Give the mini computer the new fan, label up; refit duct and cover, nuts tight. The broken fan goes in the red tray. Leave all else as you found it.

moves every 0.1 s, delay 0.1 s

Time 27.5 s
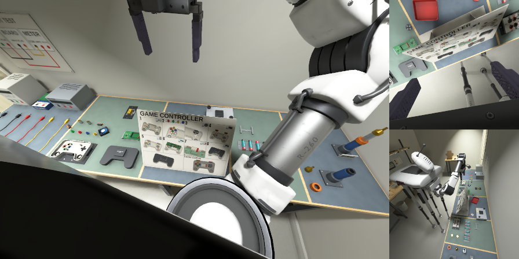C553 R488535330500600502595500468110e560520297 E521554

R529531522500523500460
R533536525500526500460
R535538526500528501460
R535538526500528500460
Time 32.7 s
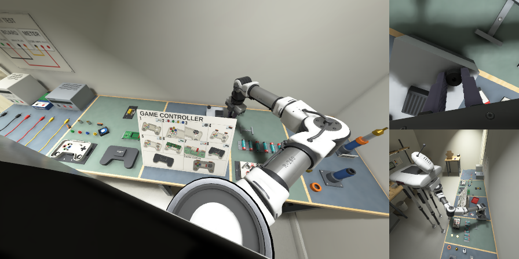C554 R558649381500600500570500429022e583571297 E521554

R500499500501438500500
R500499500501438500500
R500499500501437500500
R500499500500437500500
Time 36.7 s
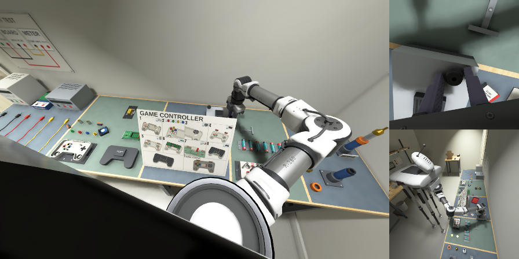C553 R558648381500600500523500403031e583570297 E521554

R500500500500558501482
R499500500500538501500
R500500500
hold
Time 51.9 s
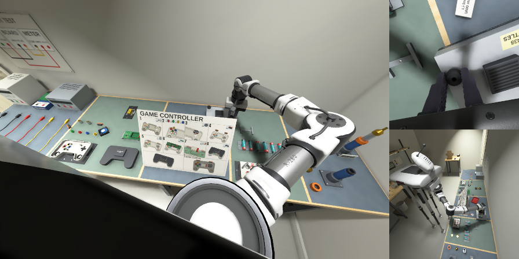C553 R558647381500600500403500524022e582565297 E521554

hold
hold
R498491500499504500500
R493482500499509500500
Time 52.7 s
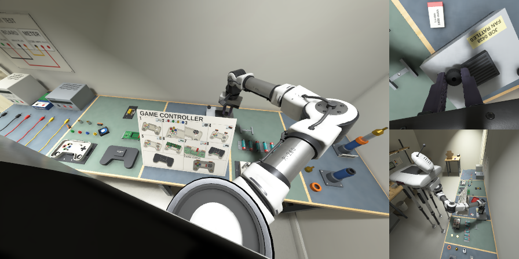C553 R547640383500600500413500549022e579560300 E521554

R447499506500529500500
R447501506500529500500
R448505506500529500500
R450511506500528500500
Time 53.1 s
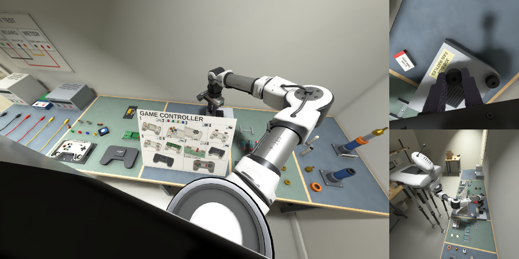C553 R525640385500600500441500580022e571557310 E521554

R460520505500525501500
R471529503500521501500
R483534501500515500500
R491533501500510500500
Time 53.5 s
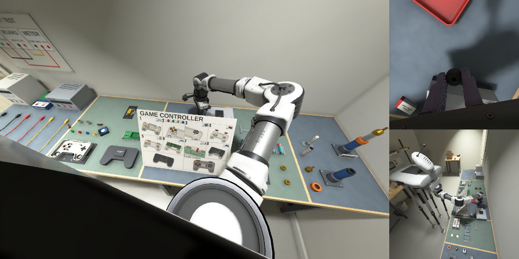C554 R509652387500600500472500596022e560563320 E521554

R497529501500507500500
R499524501501505500500e496509504
R500517500
R500511500500501500500
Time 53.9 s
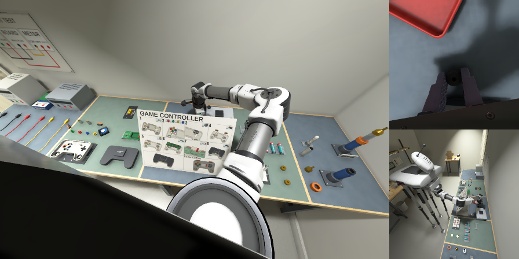C554 R508661387500600500480500598022e559567321 E521554

R500506500
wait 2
R500501500
R500500500500500500513
hold
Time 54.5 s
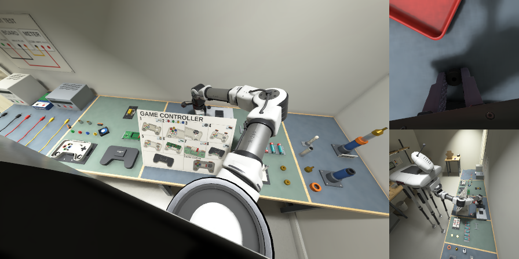C553 R508663387500600500480500598022e558568322 E521554

hold
hold
hold
hold
R500488499500502500500
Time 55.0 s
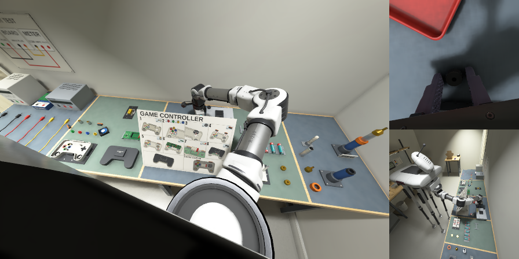C554 R508663387500600500480500598035e558568322 E521554

R500476500500505500500
R503462503500510500500
R507456506500516500500
R512461511500522500500
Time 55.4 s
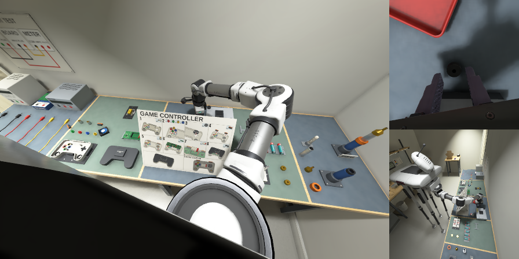C553 R508654388500600500487500599035e559563321 E521554

R517472516500526500500
R520483519499527500500
R521491520499527500500
R521497520500527500500
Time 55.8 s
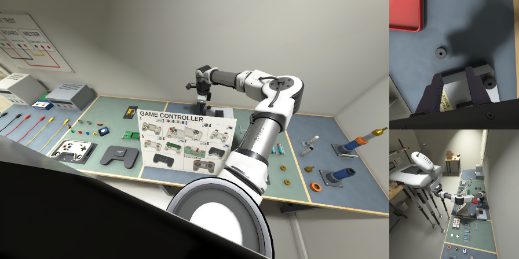C553 R514641393500600500522500597035e559557319 E521554

R521499521501527500500
R520499519500525500500
R518499516500521500500
R511500509500512500500
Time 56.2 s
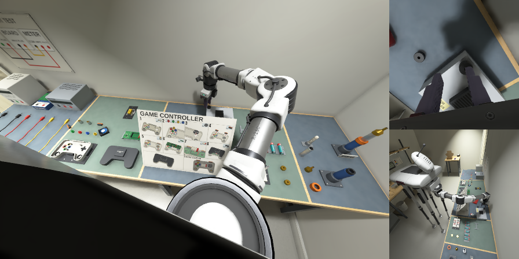C554 R524640402500600500560501580035e556559322 E521554

hold
R500500501
R500500501500500499500
hold
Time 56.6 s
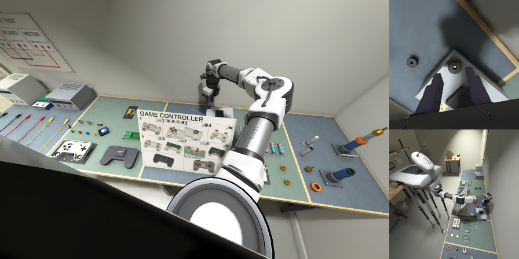C553 R526640404500600500566500575035e556559322 E521554

hold
R500509500500506500500
R500518500500511500500
R499522500500513500500
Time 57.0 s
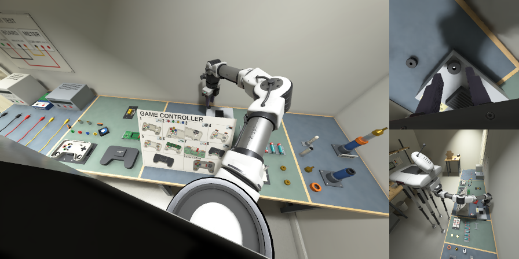C553 R526641404500600500568500573035e556560322 E521554

R500519500500512500500
R500512500501508500500
hold
hold
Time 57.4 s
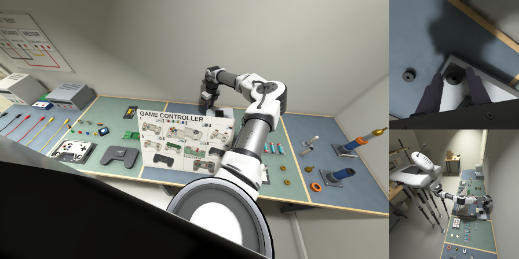C554 R526649404500600500579500561035e555563323 E521554

R500500500500500500477
hold
hold
hold
hold
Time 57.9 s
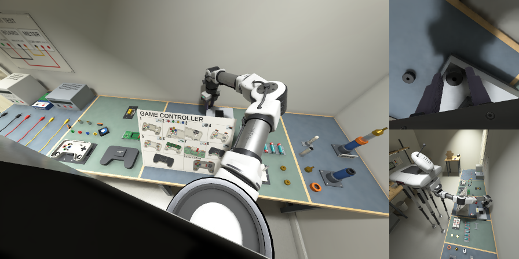C554 R526649404500600500579500561023e555563323 E521554

hold
hold
hold
R500500500500475500500
R500500500500451500500
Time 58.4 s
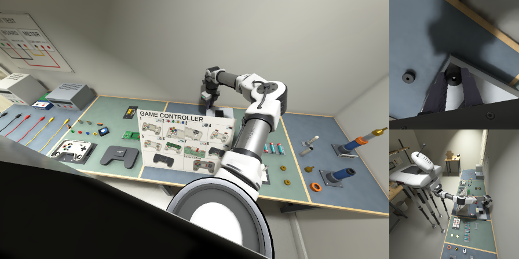C554 R526649404500600500578500563022e555563323 E521554

R500500500500439500500
R500500500500438500500
R500500500500438500500
R500500500500438500500
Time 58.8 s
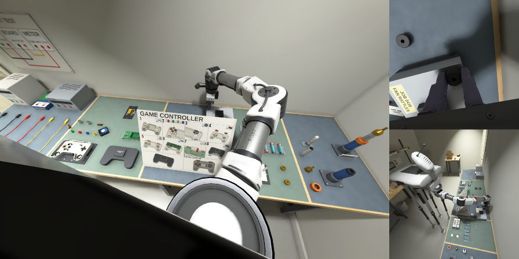C554 R526649404500600500503500600022e556566323 E521554

R500499500500438500500
R500499500500438500500
R500499500500438501500e501501499
R500499500500438501500
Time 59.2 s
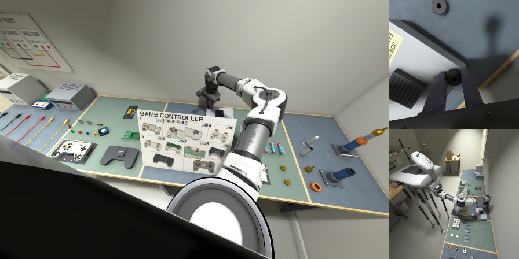C554 R526649404500600500424501565022e557569322 E521554

R500499500501438500500
R500499500501442500510
R500499500500462500509
hold
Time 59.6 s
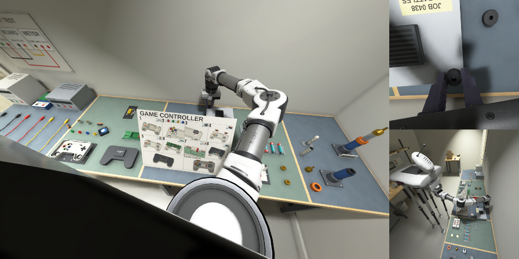C554 R526649404500600500401500487022e558570322 E521554

hold
hold
hold
R500501500500504500500
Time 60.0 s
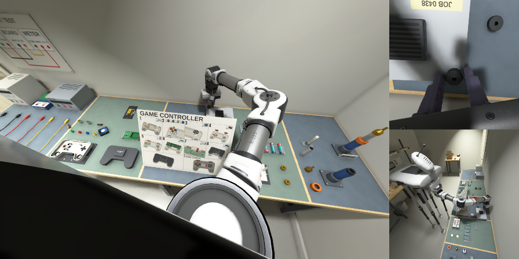C553 R526649404500600500402500482031e558570322 E521554

R500501500500524500500
R500500500500546500500
R499500500500558500500
R499500500500560500500
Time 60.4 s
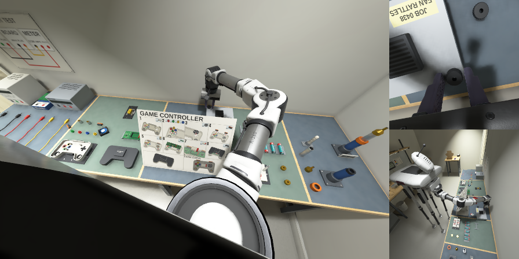C554 R526649404500600500403500525031e557570322 E521554

R500500500500560500500
R500500500500561500500
R500500500500561500500
R500500500500561500500
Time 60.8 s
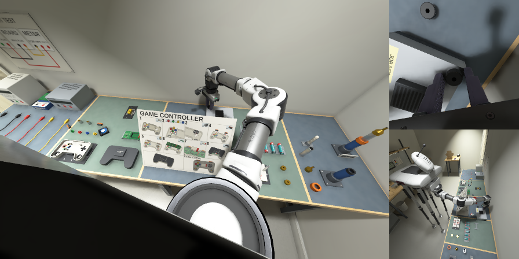C553 R526649404500600500457500590031e557568323 E521554

R500500500500561500500
R500500500500560500500e497492501
R500500500500560500500
R500500500500557500482
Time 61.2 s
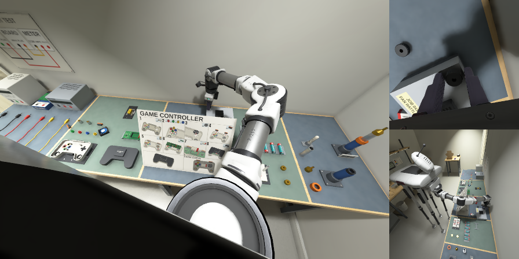C554 R526649404500600500541500591031e556566323 E521554

R500500500500537500500
hold
R500500500500502500500
hold
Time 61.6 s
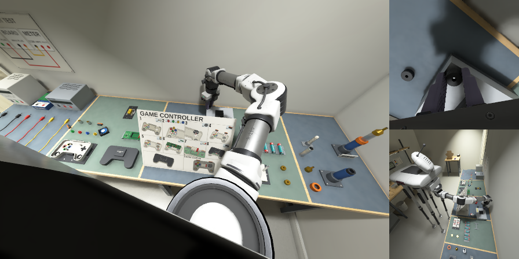C554 R526649404500600500576500566023e555564323 E521554

hold
R500500500500496500500
R500500500500476500500
R500500500500454500500
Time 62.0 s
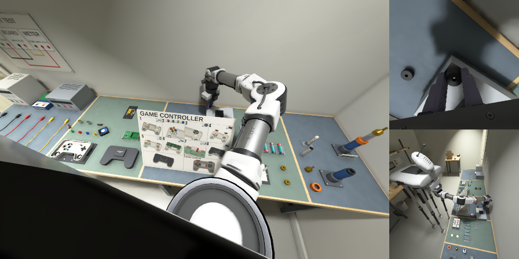C554 R526649404500600500572500569022e555564323 E521554

R500500500500442500500
R500500500500439500500
R500500500501439501500
R500500500501440501500
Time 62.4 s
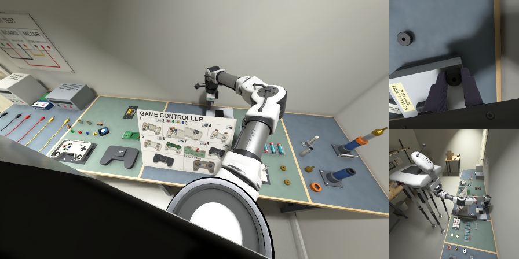C554 R526649404500600499498501600022e556566323 E521554

R500500500501440500500
R500500501500439500500
R500500501500439500500e499502501
R500499501501439500500
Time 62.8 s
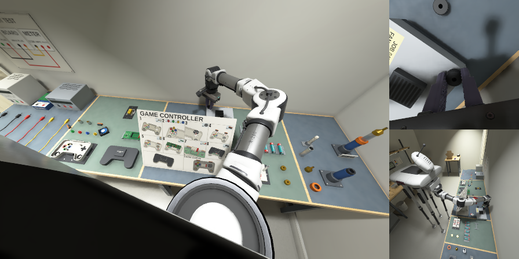C553 R526649404500600500416500555022e557569323 E521554

R500499501501439500500
R500500501501443500510
R500500501501464500509
R500500501500486500500
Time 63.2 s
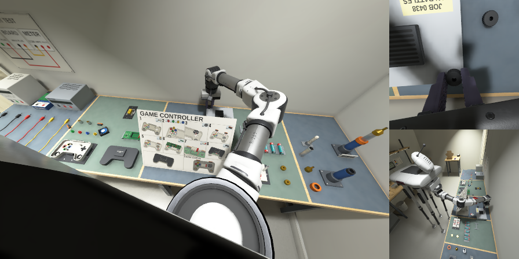C553 R526649404500600500401500487022e558570322 E521554

hold
R500500500500504500500
R500500500500524500500
R500500500500546500500
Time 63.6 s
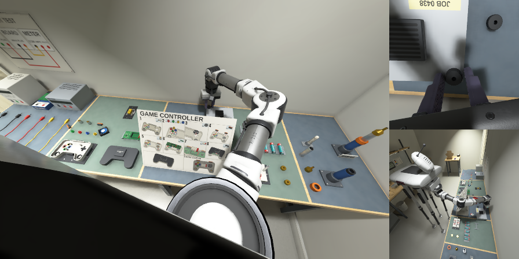C554 R526649404500600500401500487031e558571322 E521554

R500500500500558500500
R500500500500561500500
R500500500500561500500
R500500500500560500500
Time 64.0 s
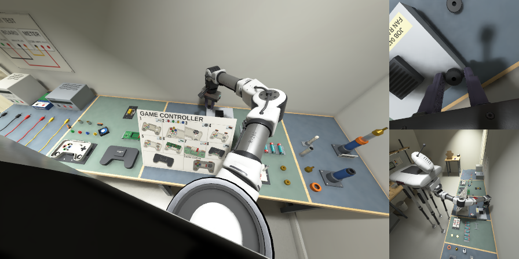C553 R526649404500600500423500564031e557569323 E521554

R500500499500560500500
R499500499500561500500
R500500500500561500500e497491501
R500500500500561500500
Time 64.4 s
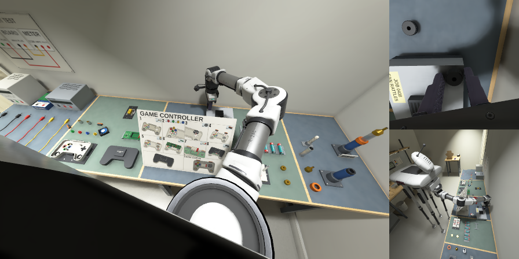C553 R526649404500600500510500600031e556566323 E521554

R500500500500561500500
R500500500500556500482
R500500500500536500500
R500500500
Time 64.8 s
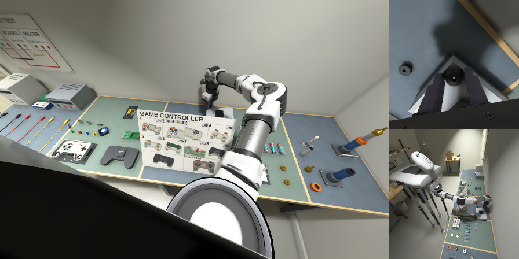C554 R526649404500600500572500570031e555564323 E521554

R500500500500503500500
hold
hold
R500500500500495500500
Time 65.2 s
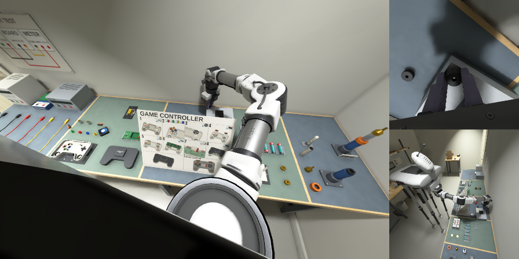C554 R526649404500600500576500565022e555564323 E521554

R500500500500475500500
R500500500500454500500
R500500500500442500500
R500499500500440500500
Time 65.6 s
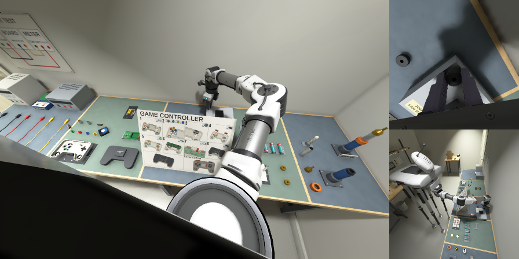C554 R526649404500600500541500591022e556565323 E521554

R500499500500439500500
R500499500500439500500
R500499500500439500500
R500499501500440500500
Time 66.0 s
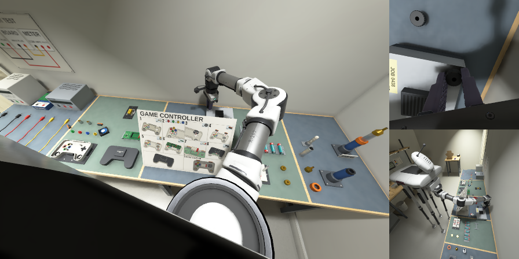C554 R526649404500600500456500590022e557568323 E521554

R500499501500440500500
R500499501500439501500
R500499501500439501500
R500499501501443500510
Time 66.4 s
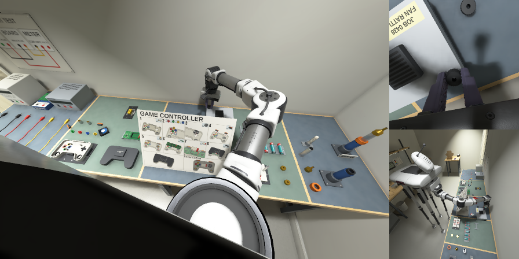C554 R526649404500600499401500514022e558571322 E521554

R500499501501464500509
R500499501500486501500
hold
hold
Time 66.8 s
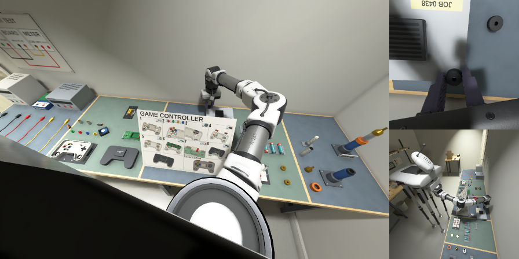C554 R526649404500600500402500482031e558572322 E521554

hold
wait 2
R500501500500524500500e499494500
R500500500500548499500
R500499500500560499500
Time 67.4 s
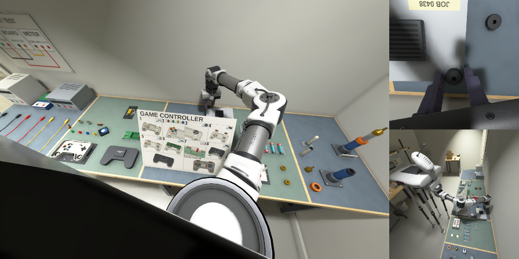C554 R526649404500600500400500494031e558571322 E521554

R499500500500560500500
R500500500500560500500
R500500499500561500500
R500500499500561500500
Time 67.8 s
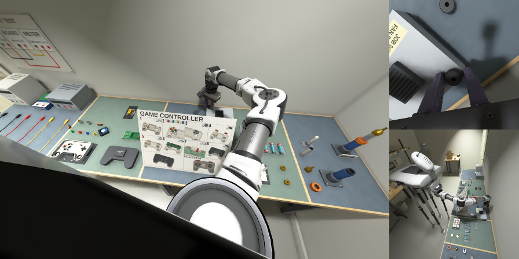C554 R526649404500600500430500571031e557568323 E521554

R500500500500561500500
R500500501500560500500
R500500500500560500500
R500500500500561500500
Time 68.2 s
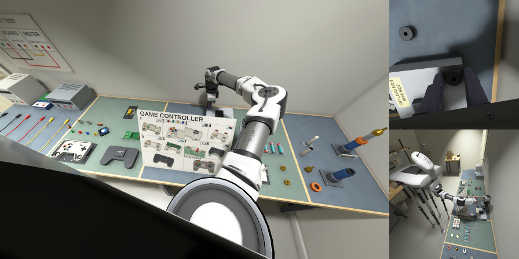C554 R526649404500600500520500598031e556566323 E521554

R500500500500557500482
R500500500500537500500
hold
hold
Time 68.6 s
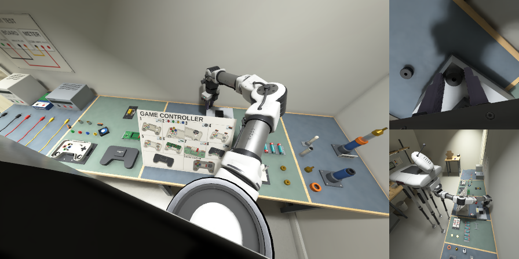C554 R526649404500600500574500567031e556564323 E521554

hold
hold
R500500500500496500500
R500500500500476500500
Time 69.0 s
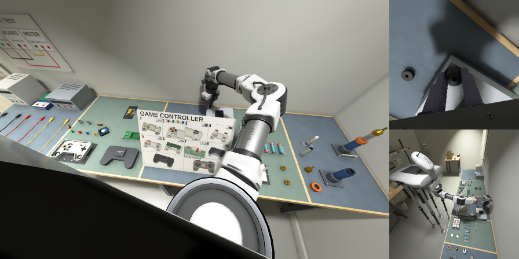C554 R526649404500600500575500566022e556564323 E521554

R500500500500454500500
R500500500500442500500e502503498
R500500500500440500500
R500500500500439500500
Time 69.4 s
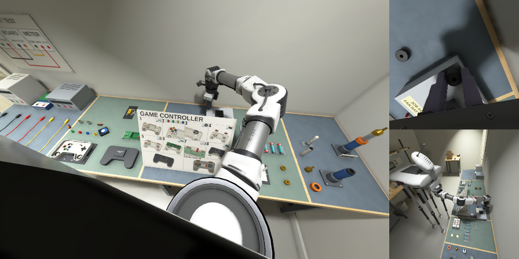C554 R526649404500600500531500595022e556566323 E521554

R500500500500439500500
R500500500500439500500
R500500500500440500500
R500500500500440500500
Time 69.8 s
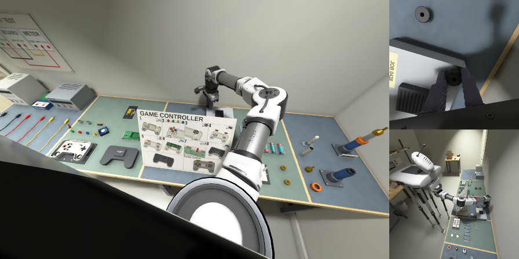C554 R526648404500600500447500585022e557568323 E521554

R500500501500439500500
R500500501500439500500
R500500501500443501510
R500500501500463501509
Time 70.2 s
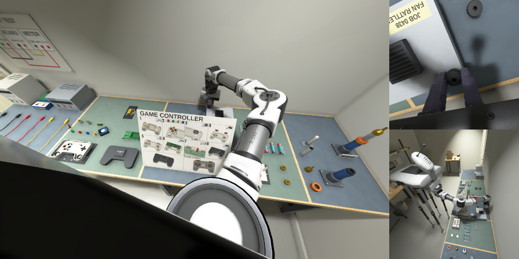C553 R526648404501600500401501514022e558570322 E521554

hold
R500500500
R500500500500504500500
R500500500500524500500
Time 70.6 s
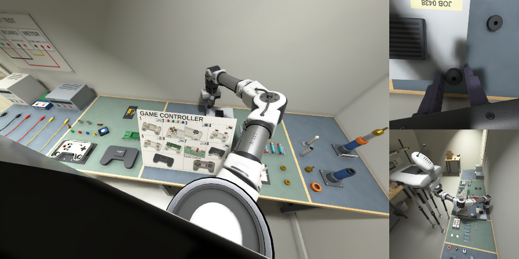C554 R526648404500600500402500482031e558571322 E521554

R500500500500546500500
R500500499500558500500e498492502
R500500500500561500500
R500500500500561500500
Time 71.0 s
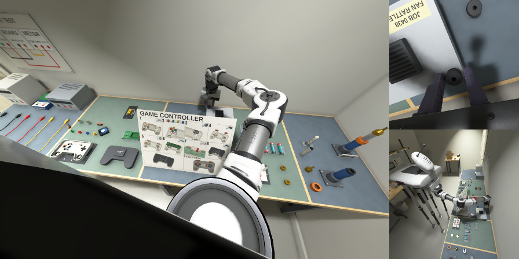C554 R526649404500600500406500535031e558570322 E521554

R500500500500561500500
R500500500500560500500
R499500500500560500500
R499500500499561500500
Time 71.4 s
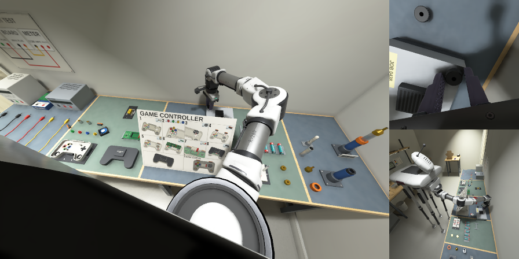C554 R526648404500600500477500597031e557567323 E521554

R500500500499561500500
R501500500500561500500
R501500499500556500482
R500500500500536500500
